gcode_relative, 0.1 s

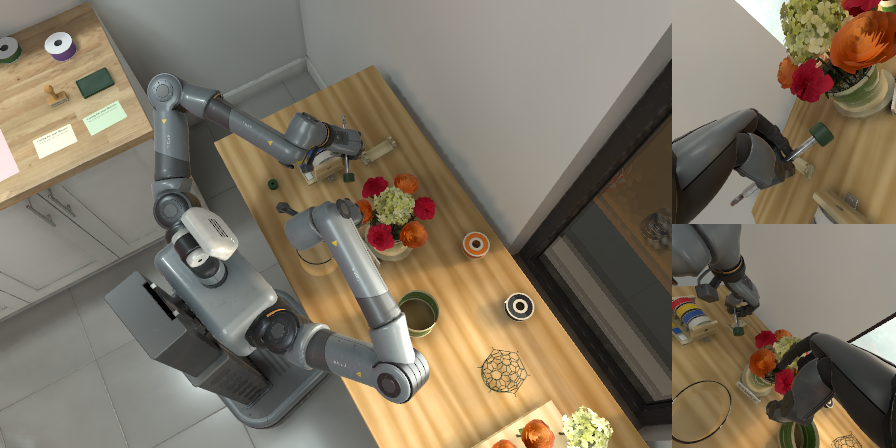R 350 -113 322, 0 1 -100, 100 -1 0, 31, tips 17 13 123, 26 79 125, 6 44 75, -13 40 67. L 533 66 210, 17 22 -96, -74 68 2, 6, tips 17 -34 123, 24 -58 124, 6 -57 125, -14 -42 56. Base. Camera 42 -502 1558, 22 30 -93, 73 -68 -4

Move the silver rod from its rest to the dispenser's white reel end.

T2 G91 G1 X-5.2 Y-6.8 Z-21.4 A-2.0 B0.6 C3.5 S0.0
